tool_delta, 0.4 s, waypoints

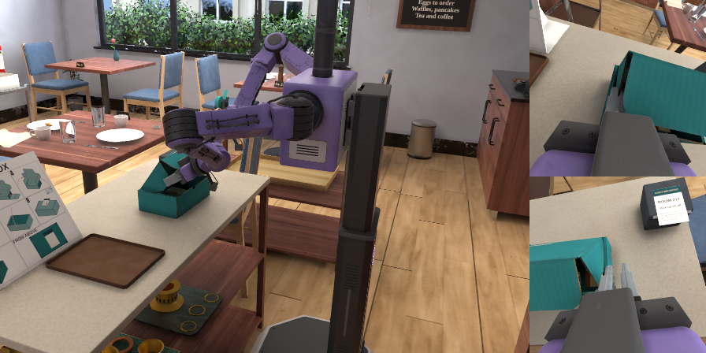R -215 567 1695, -60 77 20, 30 -1 95, 16. L -304 592 1462, -79 53 29, 32 -5 95, 2. Base. Camera 722, 1 36 93, 100 -3 0

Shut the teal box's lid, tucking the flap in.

R591452498523459481484 L500500501500500500498 B500500500
